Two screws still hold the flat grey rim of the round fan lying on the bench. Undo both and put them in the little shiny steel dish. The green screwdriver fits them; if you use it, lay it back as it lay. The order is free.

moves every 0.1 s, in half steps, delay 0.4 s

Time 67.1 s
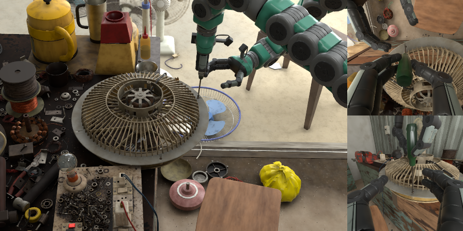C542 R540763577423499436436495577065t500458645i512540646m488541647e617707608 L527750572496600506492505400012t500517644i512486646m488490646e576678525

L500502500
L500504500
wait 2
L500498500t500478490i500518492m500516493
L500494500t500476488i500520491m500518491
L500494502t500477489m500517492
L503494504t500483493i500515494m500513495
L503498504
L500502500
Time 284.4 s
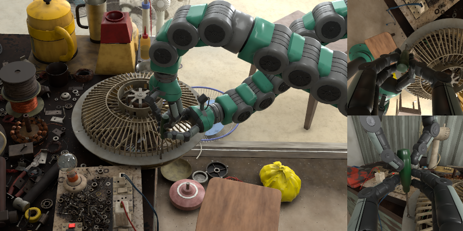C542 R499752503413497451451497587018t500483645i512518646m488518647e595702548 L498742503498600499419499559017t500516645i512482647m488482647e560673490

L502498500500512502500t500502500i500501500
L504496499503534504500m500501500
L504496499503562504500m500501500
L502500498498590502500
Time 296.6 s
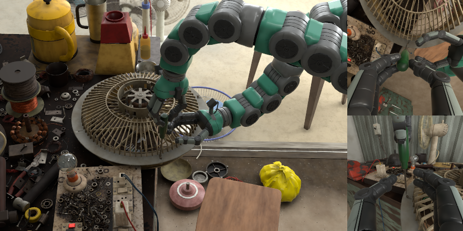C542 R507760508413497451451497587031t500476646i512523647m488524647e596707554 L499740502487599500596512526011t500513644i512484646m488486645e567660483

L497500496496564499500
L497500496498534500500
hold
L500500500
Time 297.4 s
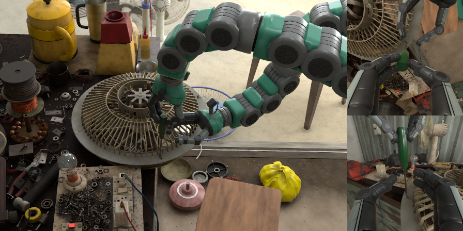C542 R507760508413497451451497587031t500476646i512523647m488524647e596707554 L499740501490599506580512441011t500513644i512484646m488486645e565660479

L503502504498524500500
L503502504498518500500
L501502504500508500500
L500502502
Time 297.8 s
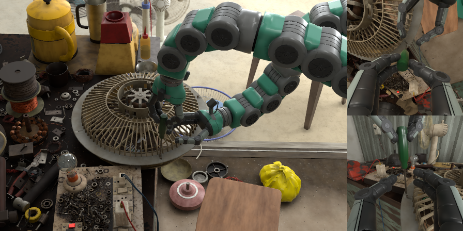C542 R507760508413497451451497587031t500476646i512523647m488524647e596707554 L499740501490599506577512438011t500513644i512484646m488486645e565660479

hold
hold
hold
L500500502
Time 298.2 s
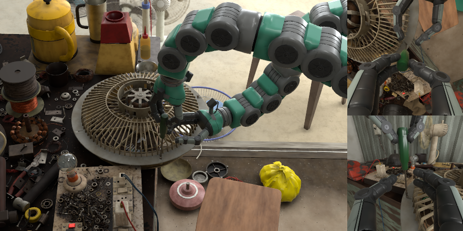C542 R507760508413497451451497587031t500476646i512523647m488524647e596707554 L499741502490599506572511431011t500513644i512484646m488486645e565660479

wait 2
L500502500
hold
L500504500
hold
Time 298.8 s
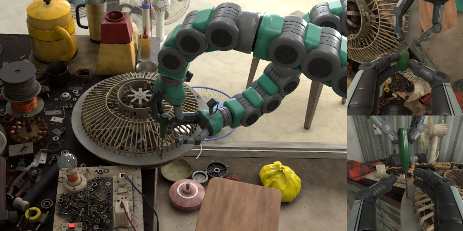C542 R507760508413497451451497587031t500476646i512523647m488524647e596707554 L499741502490599506572511431011t500513644i512484646m488486645e565660479

hold
L500502498500498500500
L500500498500496500500
L500500498500502500500
L500502498500506500500
L500502498500502500500
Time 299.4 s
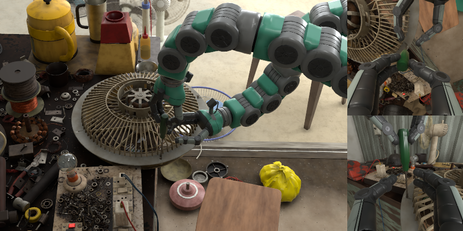C542 R507760508413497451451497587031t500476646i512523647m488524647e596707554 L499741502490599506572511431011t500513644i512484646m488486645e565660479

L500502498500494500500
L500502498500496500500
L500502498500502500500
hold
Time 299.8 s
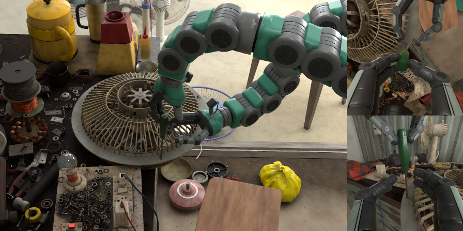C542 R507760508413497451451497587031t500476646i512523647m488524647e596707554 L499741501490599507571512431011t500513644i512484646m488486645e565660479

hold
L500500500498502500500
L500500500498504500500
L500502500500500500500
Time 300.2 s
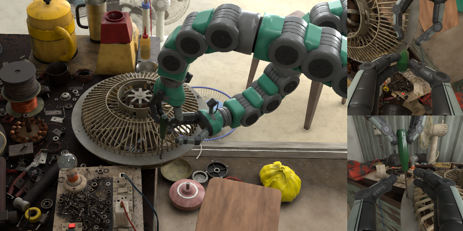C542 R507760508413497451451497587031t500476646i512523647m488524647e596707554 L499741501490599507572512431011t500513644i512484646m488486645e565660478

L500500498500494500500
L500500500500496500500
L500500500500504500500
L500500500500504500500
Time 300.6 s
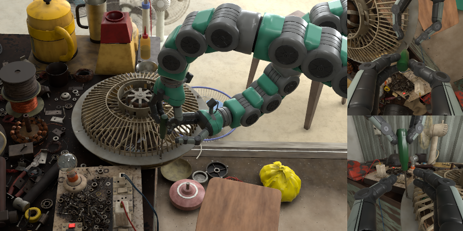C542 R507760508413497451451497587031t500476646i512523647m488524647e596707554 L499741501490599506571511430011t500513644i512484646m488486645e565660479

L500500500500500500500
L500500500500498500500
hold
hold
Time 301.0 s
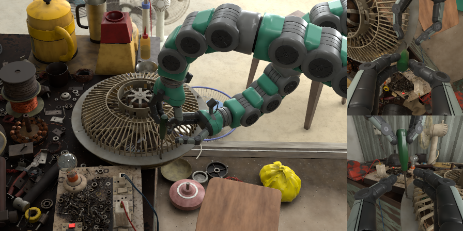C542 R507760508413497451451497587031t500476646i512523647m488524647e596707554 L499741501490599506571512431011t500513644i512484646m488486645e565660479

hold
L500500502
L500500502500498500500
L501500504500496500500
L500500502500500500500t500477489i500524488
L500502502500506500500
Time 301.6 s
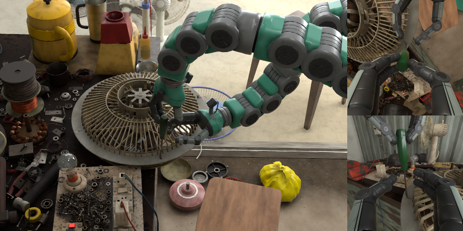C542 R507760508413497451451497587031t500476646i512523647m488524647e596707554 L499741501490599506572512431011t500513644i512484646m488486645e565660479

L500502500500502500500
L500500502500496500500
L500500502500498500500
L500500502500506500500
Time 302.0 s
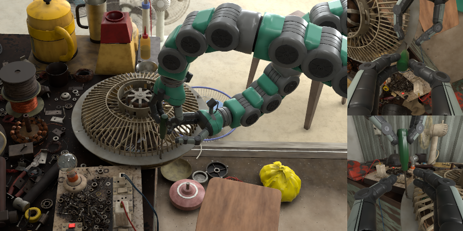C542 R507760508413497451451497587031t500476646i512523647m488524647e596707554 L499741501490599506572511431011t500514644i512484646m488486645e565660479

L500502500500504500500
L500502500502498500500
hold
hold
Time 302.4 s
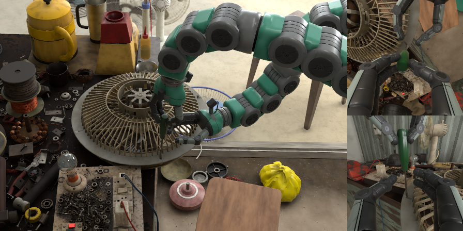C542 R507760508413497451451497587031t500476646i512523647m488524647e596707554 L499741502490599506572511431011t500514645i512484646m488486645e565660479

L500500502500498500500
L500500502500496500500
L500500502500502500500
L500502502500506500500
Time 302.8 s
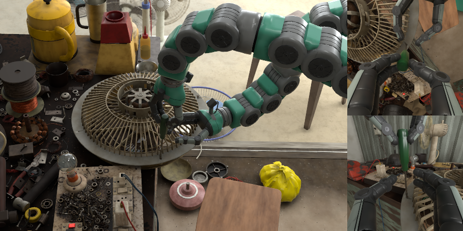C542 R507760508413497451451497587031t500476646i512523647m488524647e596707554 L499741502490599507572512431011t500514645i512484646m488486645e565660479

L500502502500502500500
L500500502500494500500
L500500502500498500500
L500500500500506500500
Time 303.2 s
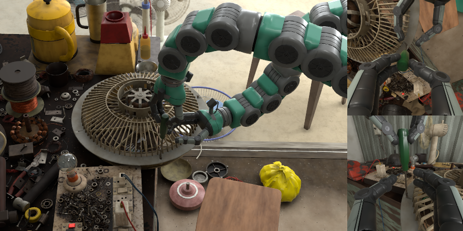C542 R507760508413497451451497587031t500476646i512523647m488524647e596707554 L499741502490599506571511431011t500514645i512484646m488486645e565660479

L500502500500502500500
L500502502502494500500
hold
L500500500500502500500
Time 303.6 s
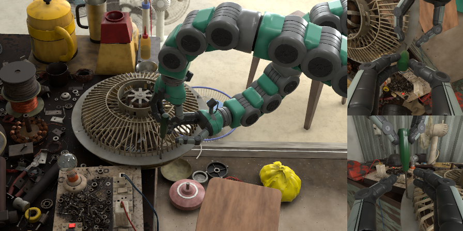C542 R507760508413497451451497587031t500476646i512523647m488524647e596707554 L499741502490599506572511431011t500514645i512484646m488486645e566660480

L500500500
hold
hold
L500500500502494502500
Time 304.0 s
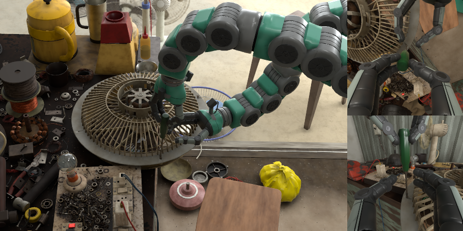C542 R507760508413497451451497587031t500476646i512523647m488524647e596707554 L500741503490599506573511432011t500514645i512484646m488486645e566660480

L500500502502492502500
L500500500500504500500
L500502500500514498500
L500500500500504500500
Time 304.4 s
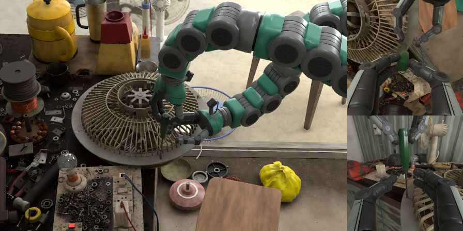C542 R507760508413497451451497587031t500476646i512523647m488524647e596707554 L499741503490599506573511432011t500514645i512484646m488486645e566660480

L500500500500488500500
L500498500500496500500
L500500500500512500500
L500500500500510500500
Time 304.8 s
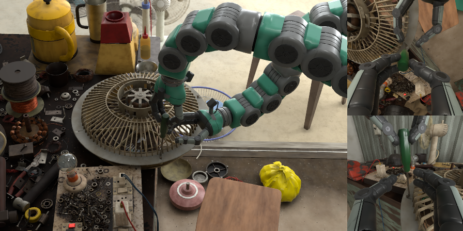C542 R507760508413497451451497587031t500476646i512523647m488524647e596707554 L499741503490599506571511430011t500514645i512485645m488486645e566660480

L500500500500498500500
L500500500500494500500
L500498500500496500500
hold
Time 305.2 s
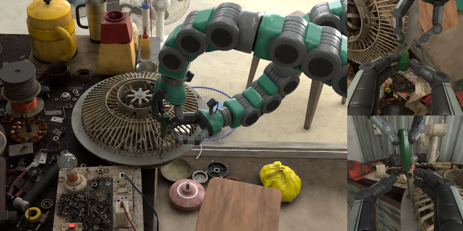C542 R507760508413497451451497587031t500476646i512523647m488524647e596707554 L500741503490599507570511429011t500514645i512485645m488486645e566660480

hold
L500498500
L500494500
L500494498
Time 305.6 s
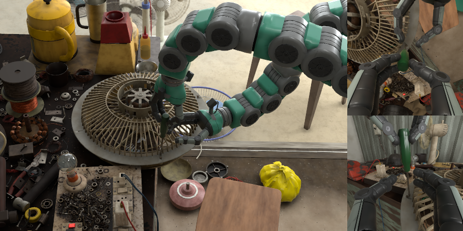C542 R507760508413497451451497587031t500476646i512523647m488524647e596707554 L500741503490599506572511431011t500514645i512485645m488486645e566660480

L497498494498500498500
L497500494497500496500
L497502496497498496500
hold
L500500498
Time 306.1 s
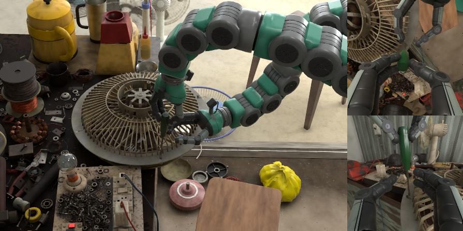C542 R507760508413497451451497587031t500476646i512523647m488524647e596707554 L500740502490599506572511431011t500514645i512485645m488486645e565660480

hold
hold
hold
L500502500
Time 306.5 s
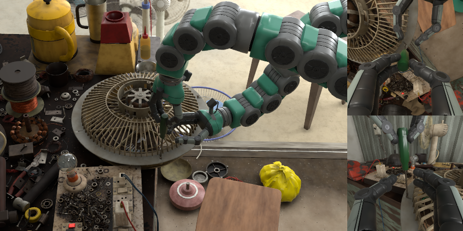C542 R507760508413497451451497587031t500476646i512523647m488524647e596707554 L499741502492600504573509432011t500514645i512485645m488486645e564662480

hold
hold
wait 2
L502500500
hold
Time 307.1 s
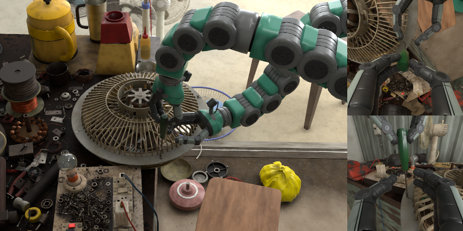C542 R507760508413497451451497587031t500476646i512523647m488524647e596707554 L499741501492600504573509432011t500514645i512485645m488486645e564662480

L500500500
hold
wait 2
L500502500
hold
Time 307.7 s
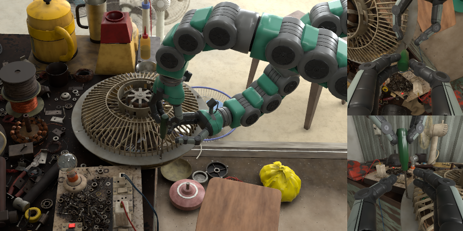C542 R507760508413497451451497587031t500476646i512523647m488524647e596707554 L499741501492600504573509432011t500514645i512485645m488486645e564662480

L500502500
L500502500
L500504500
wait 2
L500502500500498500500
L500502502500496500500
L500502502500500500500
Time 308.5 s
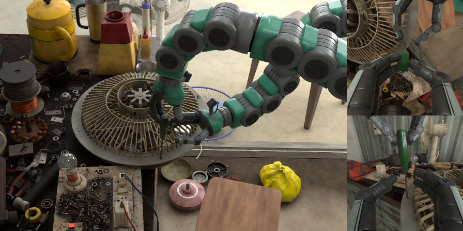C542 R507760508413497451451497587031t500476646i512523647m488524647e596707554 L499741501492600504573509432011t500514645i512485645m488486645e564662480

L500502502500506500500
L500502502500502500500
L500502502500496500500
L500500502500498500500
L500500502500506500500
